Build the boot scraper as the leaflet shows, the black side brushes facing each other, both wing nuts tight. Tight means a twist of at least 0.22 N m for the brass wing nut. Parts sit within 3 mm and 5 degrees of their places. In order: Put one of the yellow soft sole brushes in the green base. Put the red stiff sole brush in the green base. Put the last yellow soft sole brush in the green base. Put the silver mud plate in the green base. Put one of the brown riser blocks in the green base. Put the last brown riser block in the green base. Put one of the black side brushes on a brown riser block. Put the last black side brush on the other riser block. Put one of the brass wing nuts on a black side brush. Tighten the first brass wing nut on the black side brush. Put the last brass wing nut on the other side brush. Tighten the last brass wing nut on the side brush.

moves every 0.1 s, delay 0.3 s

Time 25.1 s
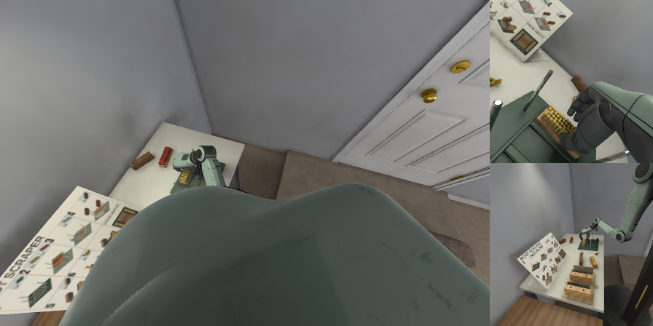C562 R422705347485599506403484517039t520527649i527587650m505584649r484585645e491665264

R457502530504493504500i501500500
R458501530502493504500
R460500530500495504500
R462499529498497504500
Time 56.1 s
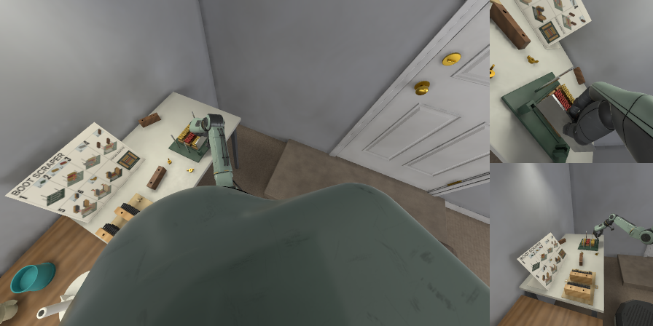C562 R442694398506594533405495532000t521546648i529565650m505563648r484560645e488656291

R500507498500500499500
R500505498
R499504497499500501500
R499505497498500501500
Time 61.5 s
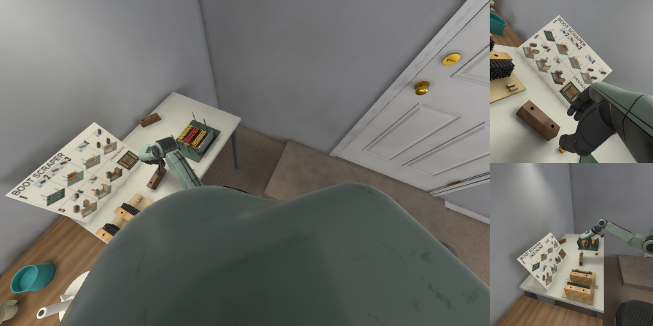C562 R386692347489599510403487521043t519525649i527587650m505587650r484588645e477661274

R494512495
R500509499500500500500
R501505500
hold
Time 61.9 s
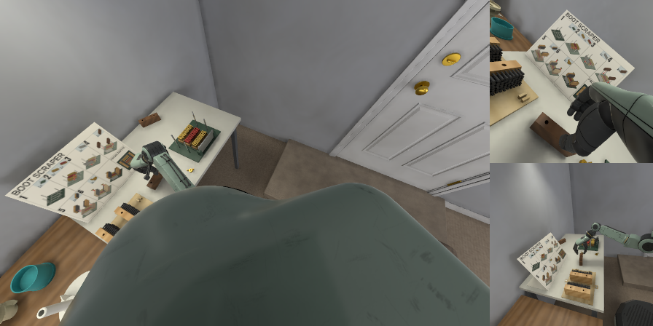C562 R378699340495600501402495521043t519525649i527587650m505587650r484588645e470659276

hold
hold
R501511500
R501520500
R500522501
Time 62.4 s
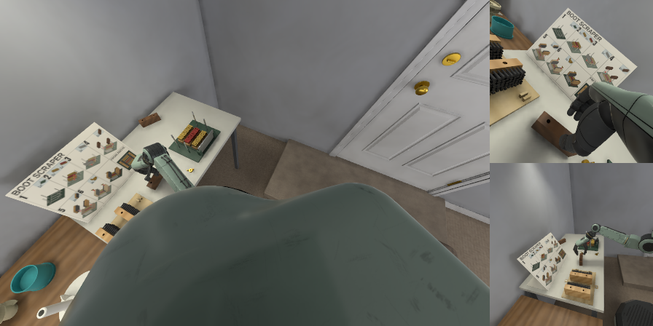C562 R378701340495600501402495521043t519525649i527587650m505587650r484588645e470659276

R499520501t500503500i500498500m500498500r500498500
R500516500t500507500i500495500m500495500r500495500
R500511500i500495500
R500505500t500505500i500494500m500495500r500495500
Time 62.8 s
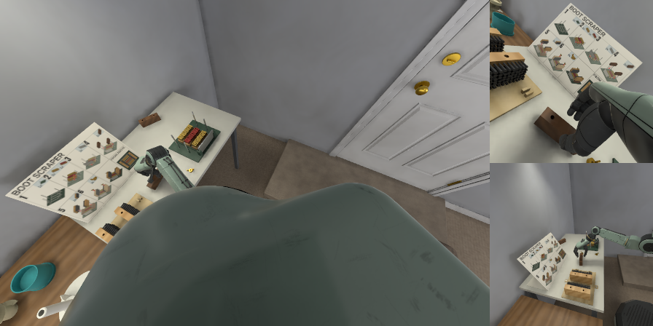C562 R378708340495600501402495521043t519525649i527587650m505587650r484588645e470659276

R500502500t500504500i500495500m500495500r500495500
Rt500504500i500494500m500495500r500495500
Rt500499500i500499500m500495500r500495500
Rt500501500i500498500m500499500r500495500
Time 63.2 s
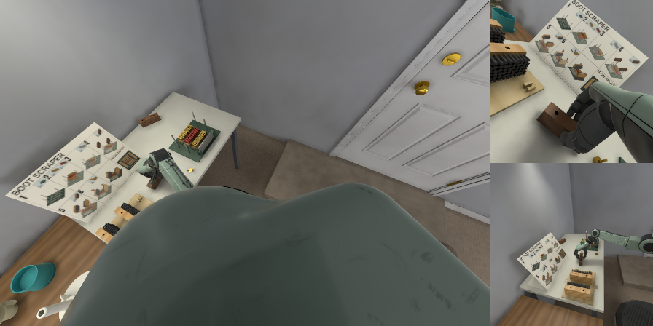C562 R378712340495600501402495521031t519532649i527581650m505582650r484582645e471659275

Rt501514497i500491498m500497499r500495500
Rt503528491i500484495m500495497
Rt504537486i499479493m501491496r500495498
Rt503535487r500494498
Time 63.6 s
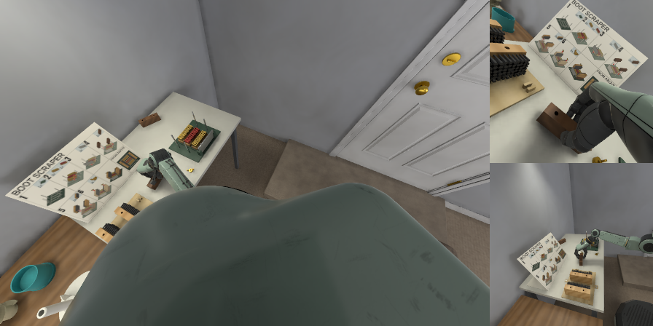C562 R378712340495600501402495521028t519531649i527579651m505577650r484576645e471659275

Rt503535487i499478493m501490497
hold
hold
hold
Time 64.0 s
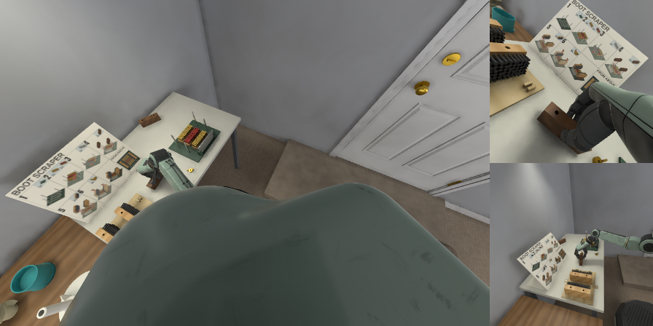C562 R378712340495600501402495521024t520535649i527578650m505577649r484575646e471659275

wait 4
R501491502500502500500
R502481504500504500500
R505476510500509500500
R510477515499515500500
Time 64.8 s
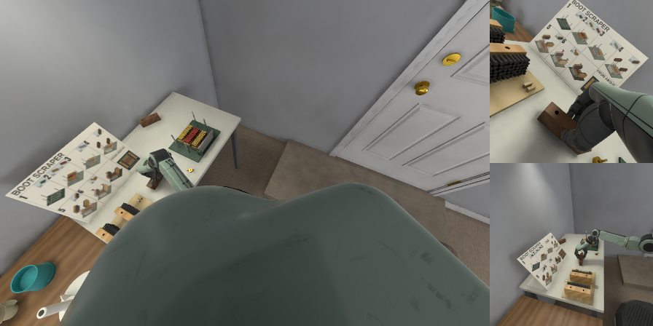C562 R378712340495600501402495521024t520534649i526578651m506576650r483574646e471659275

R511478517499518500500
R511480518500519499500
R511482518500518499500t501535486i500478492m500492496r501495498
R511483518500518499500
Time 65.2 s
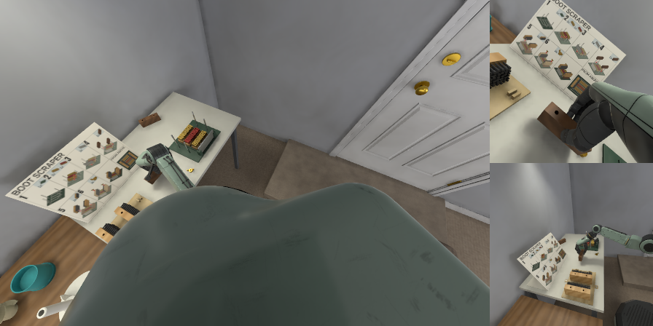C562 R381701345495600501408495538024t520534649i526578651m506576650r483574645e471659275

R511483519500519499500
R511484518500518499500
R511484518500518499500
R511485518500519499500
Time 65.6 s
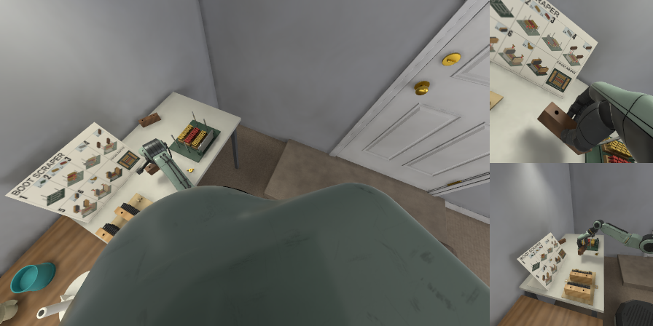C562 R386693353496600502422496563024t520534649i526578650m505576649r484574645e472659275

R511486518501518499500
R511487518501518499500
R511488518500519499500
R511489518500518499500
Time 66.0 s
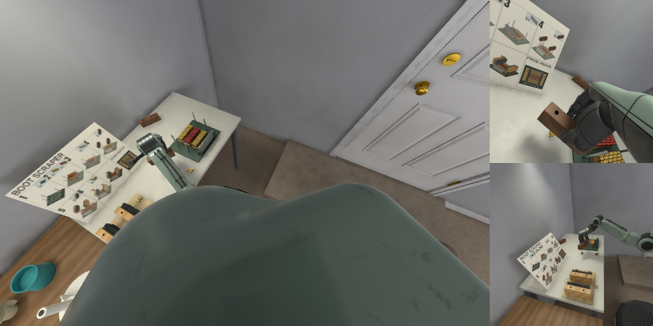C562 R391686361497600502444497583024t520534649i526578650m505576649r484574645e469658278

R511489518501518499500
R511490518501518499500
R510490518500518499500
R511491518500519499500
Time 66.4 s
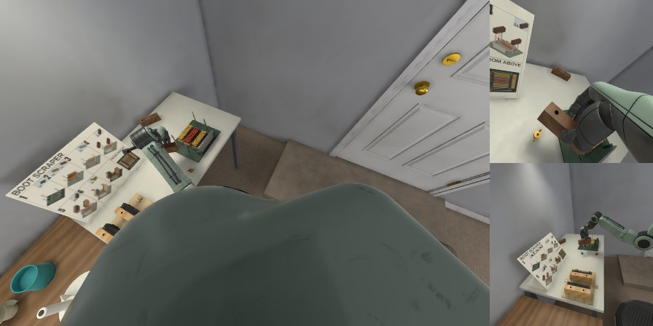C562 R396680370498600503469497595024t520534649i526578650m505576649r484574645e466656281

R511492518501519499500
R511492518501518499500
R511493517501517500500t500535486m500492497
R510494516501516500500
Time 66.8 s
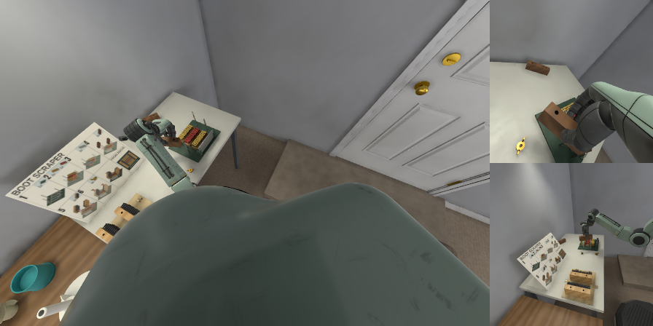C562 R401676378500600503498497600024t520534649i526578650m505576649r484574645e462652286

R509495514501514499500
R507496511501512499500
R505500507500508500500
R503502504500504500500
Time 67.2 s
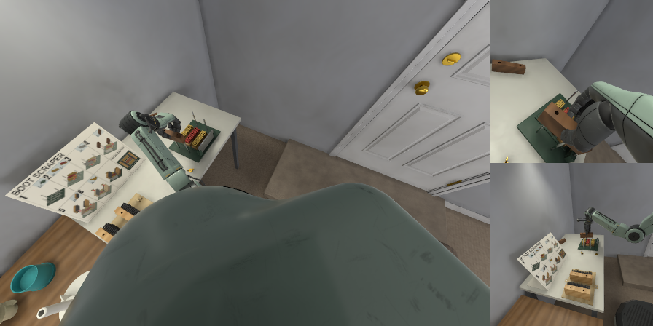C562 R406672385501600504524496597024t520534649i526578650m505576649r484574645e457647292

R501504502
R500504500
R499505499
R499504500
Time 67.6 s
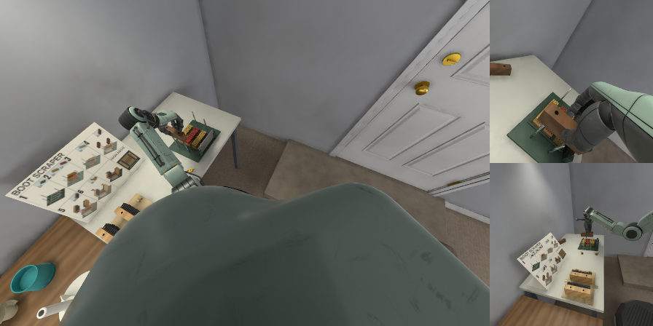C562 R408672388502600504534495594024t520534649i526578650m505576649r484574645e455644295

R500503500
hold
hold
R500500500
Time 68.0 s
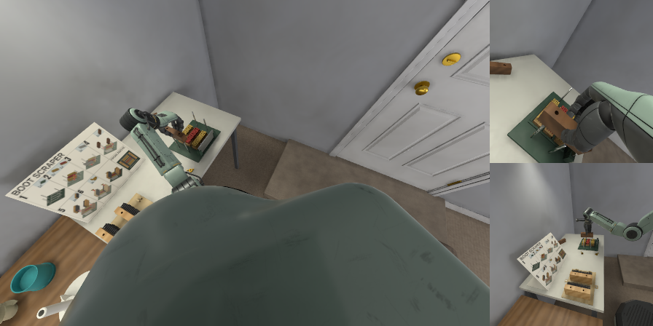C562 R408674388502600504534495594024t520534649i526578650m505576649r484574645e455645294

R500501500t499535487m501492498
R500503500500500501500
R501506499
R501507499500500501500
R500507500
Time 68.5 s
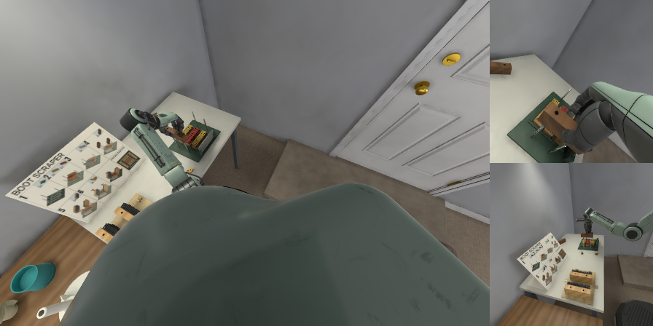C562 R408674388501600505534495594024t519534649i526578650m505576650r484574645e455645294

R500507500
R499506500
hold
R500501500
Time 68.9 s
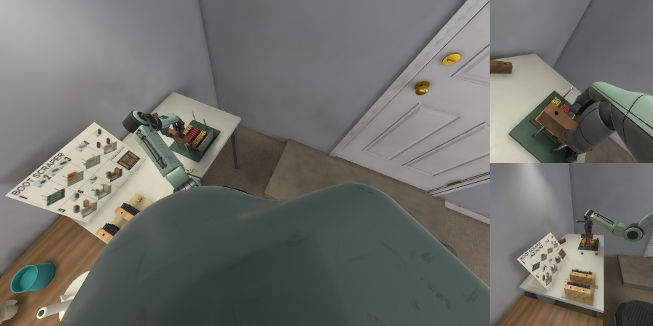C562 R408677388500600504534496594024t519534649i526577650m505576650r484574645e456645294

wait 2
R500505500500501500500
R500509500501503499500
R500510500
R500509500
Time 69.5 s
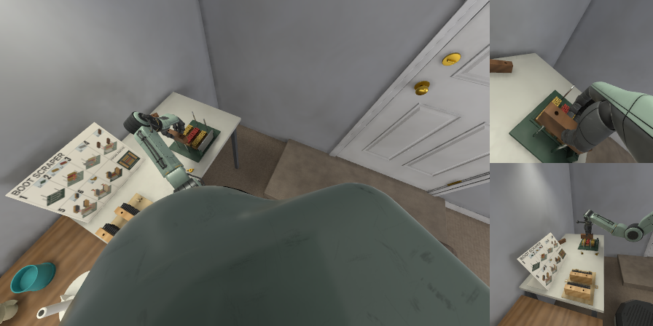C562 R408678388500600504534496594024t519534649i526577650m505576650r484574645e456646293

R501508501
R501507501
R500505500
hold
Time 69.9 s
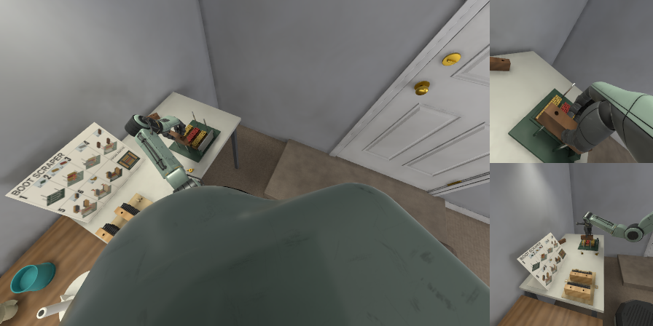C562 R408682388501600505536495593024t519534649i526577650m505576650r484574645e456646293

hold
hold
R500510500
R500521500
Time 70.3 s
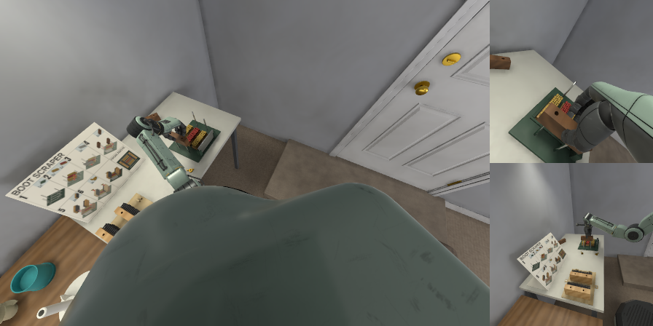C562 R408684389501600505536495593024t519534649i527577650m505576650r484575645e456646293

R500529500
R500532500
R500533500
R500532500
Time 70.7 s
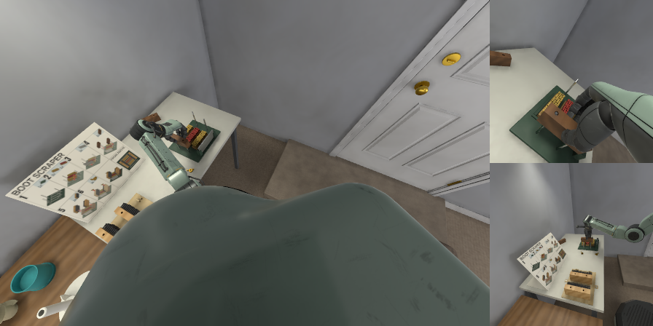C562 R408688389501600505536495593024t519534649i527577650m505576650r484575645e457647292

R500526500
R500519500
R500513500t501535487m500492497
R500509499
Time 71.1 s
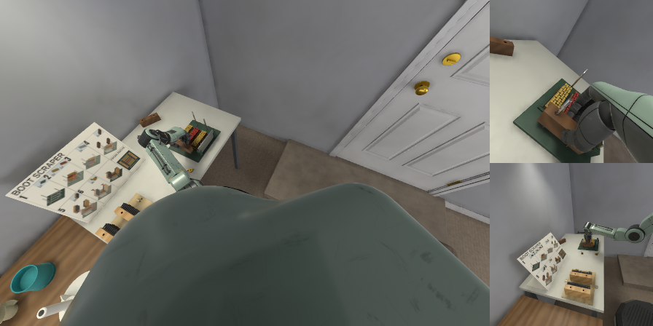C562 R408704389502600505536495593024t519534649i527577650m505576650r484575645e457647292

R500505500
R500502500
hold
hold
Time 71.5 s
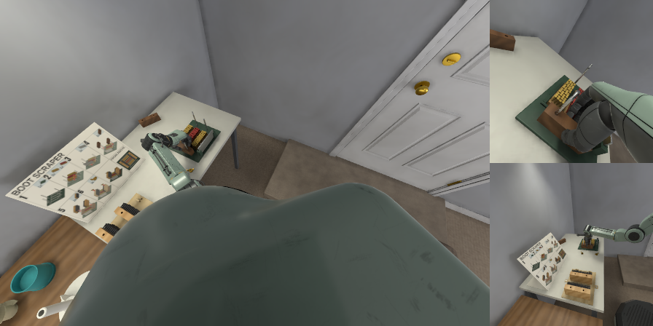C562 R408709388501600505536495593024t519534649i526577650m505576650r484575645e457647292

R500500500t501527491i500484495m501494498r500495498
R500499500t500509498i500494499m500498500r500498499
Rt500499500i500501500m500501500r500501500
hold
Ri500501500m500501500r500501500
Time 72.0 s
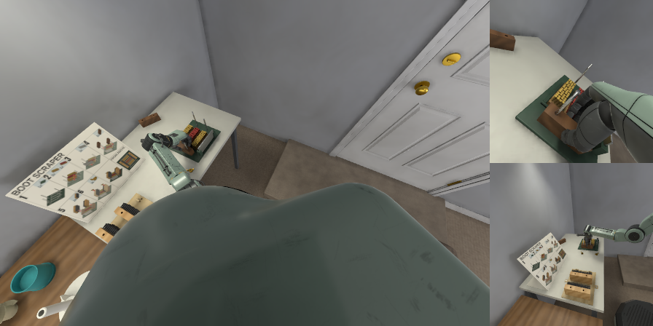C562 R408709388501600505536495593024t519534649i527578650m505576650r483574645e457647292

Rt500500499i500501500m500501500r500501500
Rt500498500i500503500m500503500r500503500
Rt500495499i500505499m500506499r500508500
Rt500496500i500503500m500504500
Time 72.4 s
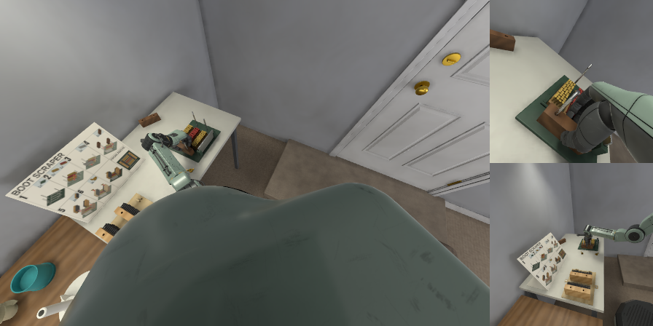C562 R408709388501600505536495593028t519531649i527580651m505578650r484576645e457647292

Rt500499500i500501500
R500493500
R500481500m501502500
R500467500i501500500m501501500
